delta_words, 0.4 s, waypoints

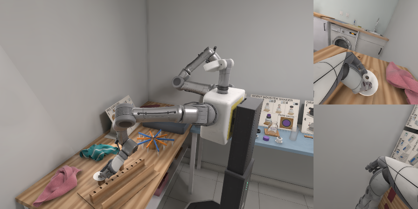R 420 240 1798, -57 -8 82, 73 42 55, 104, tips 9 -10 133, 25 112 135, 7 113 135, -11 113 131. L -331 812 955, -78 63 0, 0 0 100, 14, tips 15 -30 135, 17 -74 135, 7 -47 81, -11 -44 71. Base. Camera 893, 0 36 93, 100 0 0

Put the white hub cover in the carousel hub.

R left 1 up 1t500500500i500500500 L down 1 near 1 tipright 1 close 14t501487496i502513497m500500496r500500497 B500500500
